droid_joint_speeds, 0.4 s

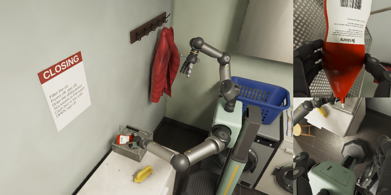R joints 168 17 -143 68 83 97 2, 404 -60 1489, 18 39 -90, 39 -87 -30, 126, tips 0 -75 145, 23 74 147, 0 74 147, -23 74 147. L joints 100 60 -116 96 -19 3 -110, 714 252 959, 64 -48 -60, 23 -63 74, 72, tips 0 47 145, 23 -41 147, 0 -43 146, -23 -38 146. Torso joints 698. Camera 188 1278 2244, 29 -75 -59, -93 -37 1

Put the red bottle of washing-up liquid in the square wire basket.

[0.00, 0.00, -0.01, 0.00, 0.01, -0.01, 0.01, 0.00, 0.000, 0.000, 0.000, 0.000, 0.000, 0.000, 0.000, 0.000, 0.000, 0.000, 0.000, 0.000, -0.02, -0.20, -0.07, -0.03, -0.09, -0.09, 0.17, 0.54, 0.000, 0.000, 0.000, 0.000, 0.000, 0.000, 0.000, 0.000, 0.000, 0.000, 0.000, 0.000, 0.001]
